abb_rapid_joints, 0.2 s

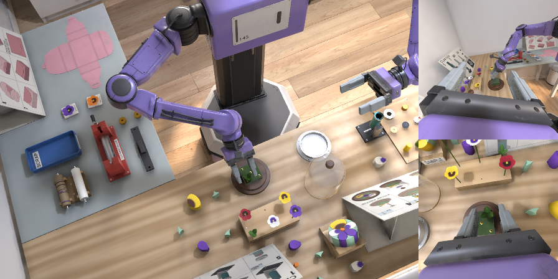R joints 90 63 72 125 23 69 54, 525 -203 883, 62 6 -78, 10 -99 0, 46. L joints 146 50 20 105 59 -71 62, 501 137 1140, 6 -100 -7, -94 -4 -34, 94. Torso joints 730. Base. Camera 1009 -376 2332, -41 6 -91, 32 94 -8
T_ROB_R: MoveAbsJ [89.9,63.1,72.2,125.2,22.6,69.1,53.8], vmax, fine, tool0;
T_ROB_R: g_MoveTo 46.1;
T_ROB_L: MoveAbsJ [145.8,50.0,20.0,105.0,59.3,-71.3,62.1], vmax, fine, tool0;
T_ROB_L: g_MoveTo 94.0;
Set_torso [729.6];
Set_base [0.0,0.0,0.0];

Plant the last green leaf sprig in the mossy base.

T_ROB_R: MoveAbsJ [94.0,62.0,74.5,120.3,31.2,68.9,47.2], vmax, fine, tool0;
T_ROB_L: MoveAbsJ [145.7,49.9,20.0,104.9,59.3,-71.3,62.1], vmax, fine, tool0;
Set_base [-0.1,0.0,0.0];
